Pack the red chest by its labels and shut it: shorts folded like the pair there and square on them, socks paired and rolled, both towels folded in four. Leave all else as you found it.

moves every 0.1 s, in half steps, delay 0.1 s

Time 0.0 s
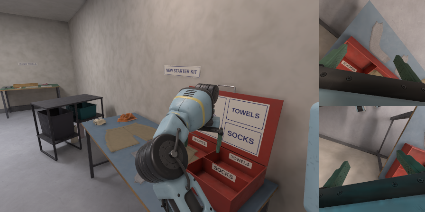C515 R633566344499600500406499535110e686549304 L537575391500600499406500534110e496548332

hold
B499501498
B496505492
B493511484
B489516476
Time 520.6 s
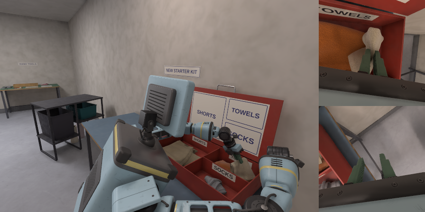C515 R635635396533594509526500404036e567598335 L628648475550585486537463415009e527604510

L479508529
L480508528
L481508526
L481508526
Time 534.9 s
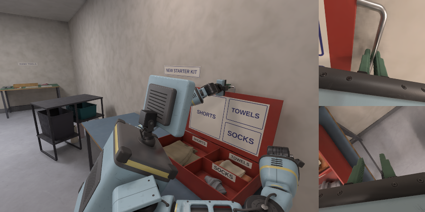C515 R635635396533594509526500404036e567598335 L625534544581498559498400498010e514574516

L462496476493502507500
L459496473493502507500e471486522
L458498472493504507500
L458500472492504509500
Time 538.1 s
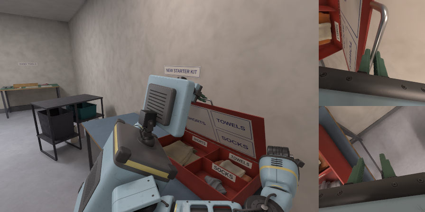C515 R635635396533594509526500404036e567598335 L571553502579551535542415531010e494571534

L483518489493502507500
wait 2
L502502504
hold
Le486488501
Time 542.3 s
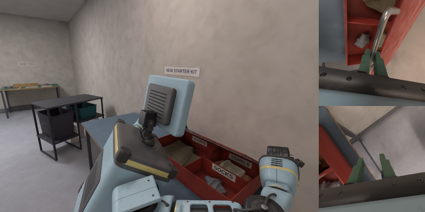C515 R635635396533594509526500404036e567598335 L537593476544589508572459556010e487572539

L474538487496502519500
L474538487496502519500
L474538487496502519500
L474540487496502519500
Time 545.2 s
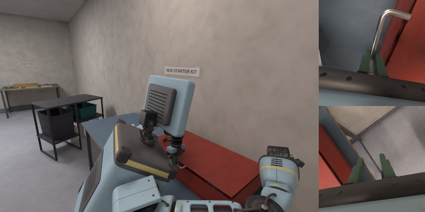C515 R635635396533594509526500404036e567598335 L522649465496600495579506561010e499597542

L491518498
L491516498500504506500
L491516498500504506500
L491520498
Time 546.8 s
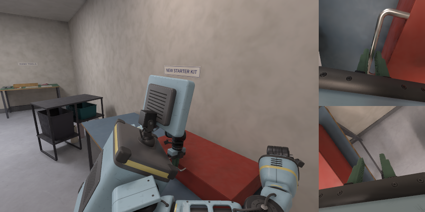C515 R635635396533594509526500404036e567598335 L522652466492599494580510559018e500600541

L500498500
L501484501
L501472501
L501466501e494476500
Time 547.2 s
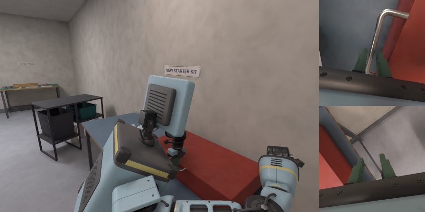C515 R635635396533594509526500404036e567598335 L522651466492599494580510559022e500599541

L503466503500500500503
L503466503
L500464503500500500508
L492454514
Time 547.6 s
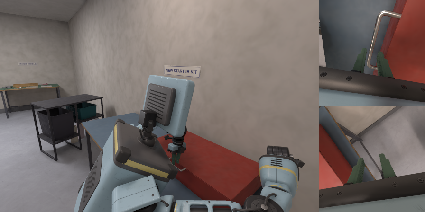C515 R635635396533594509526500404036e567598335 L522644466492599494580510559025e499595541

L483442528500500500507
L477438533
L477438533500500500507
L477436533e460476514
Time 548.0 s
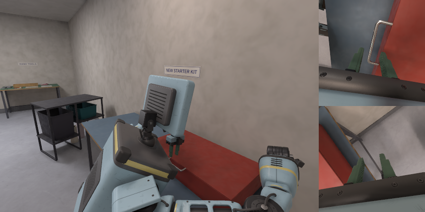C515 R635635396533594509526500404036e567598335 L519631471492599494580510559038e493591544

L479442529e462476511
L487466518
L496488507
hold
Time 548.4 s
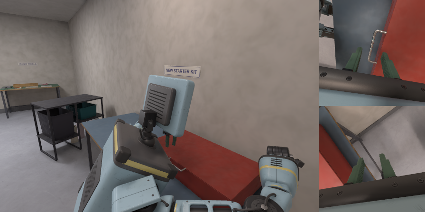C515 R634635396533594509526500404036e567598335 L515620477492599493580510559045e485587547

hold
hold
hold
L500504500
hold
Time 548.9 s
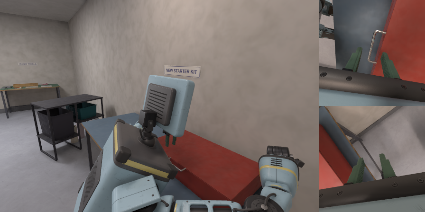C515 R635635396533594509526500404036e567598335 L515620477492599494580510559045e485586546

hold
hold
B497499500
B487495500
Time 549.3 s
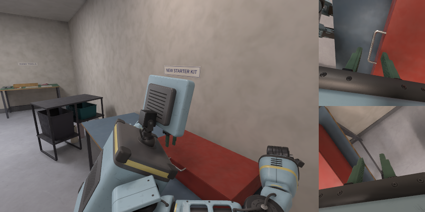C515 R635635396533594509526500404036e567598335 L515620477492599494580510559045e485587547

L499500499 B474490500
B462486501
B453483501
L497498497500500500500 B447480500
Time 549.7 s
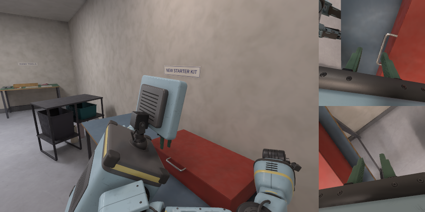C515 R626635390533594509526500404036e558598329 L506620471492599494580511559045e476587540

B445479500
B447480501
B452482501
B460486500
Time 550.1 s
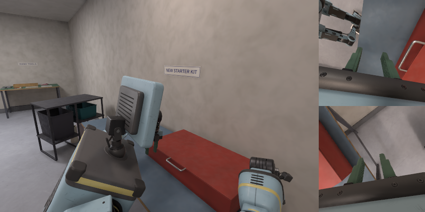C515 R603635373533594509527500404036e538598314 L483620454492599494580510559045e456587525

B471490500
L504502504 B484494500
hold
hold
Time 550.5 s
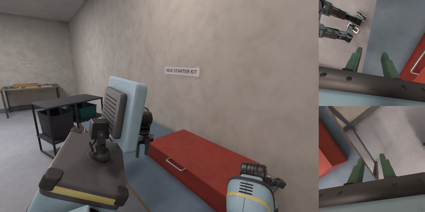C515 R593634367533594509527500404036e526598306 L473620447492599494580510559045e444587517

hold
hold
hold
hold
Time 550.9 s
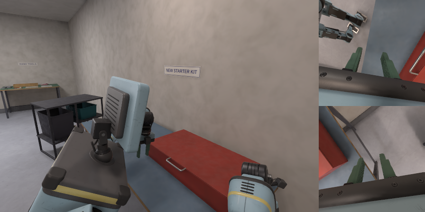C515 R594635367533594509527500404036e526598306 L474620448492599493580511559045e444587517

hold
hold
hold
hold
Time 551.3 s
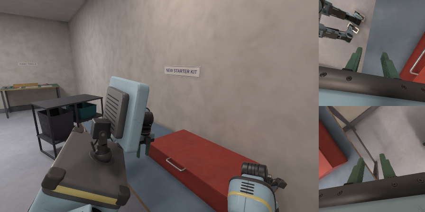C515 R594635367533594509527500404036e526598306 L474620448492599493580511559045e444587517

hold
hold
hold
hold
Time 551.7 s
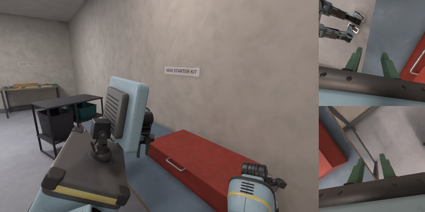C515 R594635367533594509527500404036e526598306 L474620448492599493580511559045e444587517

hold
hold
hold
hold
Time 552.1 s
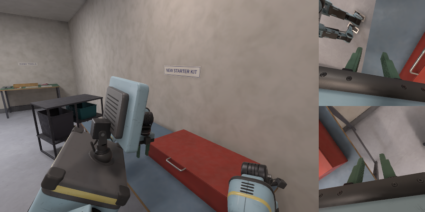C515 R594635367533594509527500404036e526598306 L474620448492599493580511559045e444587517

done
